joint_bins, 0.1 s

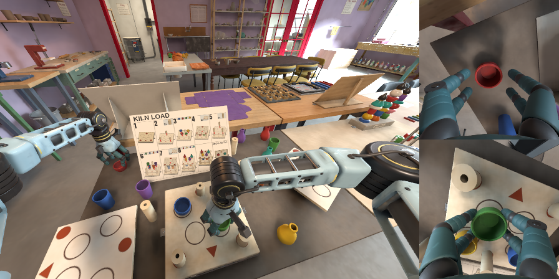R joints 92 22 -96 121 -91 85 150, 318 -9 84, 0 0 -100, -63 77 0, 37, tips 19 -26 130, 19 27 131, -19 25 130, -19 -27 131. L joints 94 56 -107 57 -80 79 -92, 544 483 57, -1 0 -100, -1 -100 0, 61, tips 19 39 131, 19 -39 131, -19 -39 131, -19 39 131. Torso joints 621. Base. Camera 139 10 552, 77 7 -63, 9 -100 0

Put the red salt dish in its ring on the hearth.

128 128 128 128 128 128 128 51 128 128 128 128 128 128 128 128 128 128 128 128 126 127 128 127 128 126 127 141 128 128 128 128 128 128 128 128 128 128 128 128 128 128 128 128
